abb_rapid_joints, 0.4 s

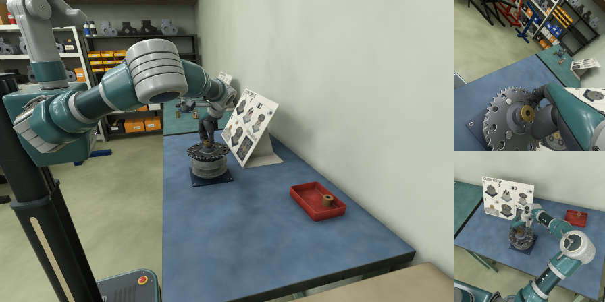R joints 117 33 -122 96 -34 50 115, 495 -4 148, 1 0 -100, -19 98 -1, 29, tips 14 25 124, 24 68 125, 6 69 124, -10 43 56, -22 42 51. Torso joints 672. Base. Camera 309 -816 480, 28 87 -41, 95 -32 -3
MoveAbsJ [117.1,32.9,-122.5,96.4,-34.2,50.4,115.3], vmax, fine, tool0;
g_MoveTo 28.8;
Set_thumb [14.2,25.0,124.4];
Set_index [23.8,68.2,125.1];
Set_middle [6.4,69.3,124.1];
Set_ring [-9.9,43.1,56.0];
Set_little [-21.9,42.1,50.6];
Set_torso [672.2];
Set_base [0.0,0.0,0.0];

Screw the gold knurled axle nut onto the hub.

MoveAbsJ [126.6,32.9,-133.1,106.3,-38.2,31.3,138.6], vmax, fine, tool0;
g_MoveTo 32.9;
Set_thumb [14.1,22.9,124.4];
Set_index [24.2,71.0,125.5];
Set_middle [6.4,71.3,124.6];
Set_ring [-10.0,43.3,55.9];
Set_little [-21.2,41.3,51.3];
Set_base [-0.1,-0.1,0.0];
